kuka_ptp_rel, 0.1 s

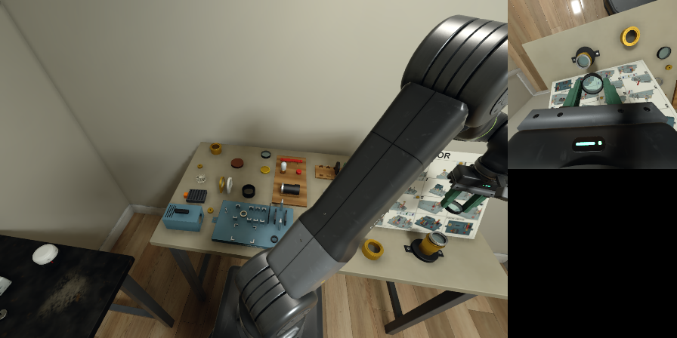R joints 49 41 71 0 68 -40, 376 -470 238, 0 0 -100, 15 99 0, 40. Torso joints 526. Base. Camera -89 11 751, 70 12 -70, 17 -99 0

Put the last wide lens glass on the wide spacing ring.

PTP_REL {A1 0.70, A2 1.25, A3 -0.02, A4 -0.01, A5 -1.24, A6 -0.69}
GRIP(1.4)
